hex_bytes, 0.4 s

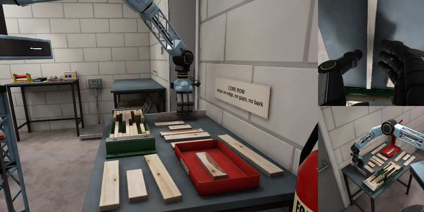R 119 281 1117, -2 100 4, 17 4 -98, 38, tips 0 -32 175, 30 30 178, 0 30 178, -30 29 178. Camera 336, -1 22 97, 100 3 0

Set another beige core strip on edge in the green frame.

80A7E382B7587FB7FCBC4800800800800800800800800800800800800
